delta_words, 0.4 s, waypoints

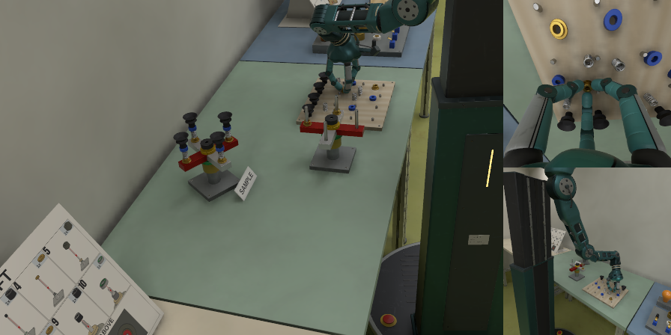R 178 846 1524, 0 100 -1, -80 -1 -60, 14, tips 0 -15 152, 14 8 153, -13 8 152. Base. Camera 877, -7 59 81, 99 12 0

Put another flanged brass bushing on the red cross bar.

R down 4 close 14t500504498i494496497m505497497
